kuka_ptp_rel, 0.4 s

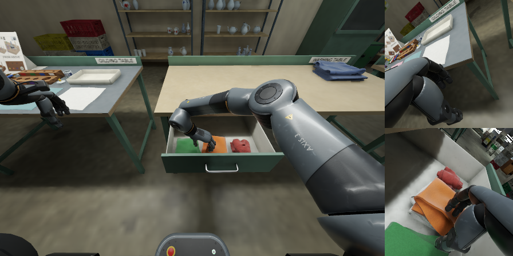R joints 98 18 -114 62 -82 91 -28, 549 -55 691, 3 -3 -100, -7 -100 3, 55, tips 17 11 124, 27 82 125, 6 82 124, -16 82 121. L joints 127 125 -118 108 -101 68 -146, 480 469 940, 0 1 -100, -90 -44 -1, 54, tips 17 -11 124, 27 -82 125, 6 -82 125, -16 -82 121. Torso joints 480. Base. Head 0 45. Camera 131 0 1237, 71 0 -71, 0 -100 0

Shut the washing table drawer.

R: PTP_REL {A1 1.39, A2 0.79, A3 0.67, A4 1.47, A5 0.14, A6 0.38, A7 0.26}
R: GRIP(55.1)
L: PTP_REL {A1 0.01, A2 0.08, A3 0.03, A4 0.05, A5 -0.01, A6 0.03, A7 -0.03}
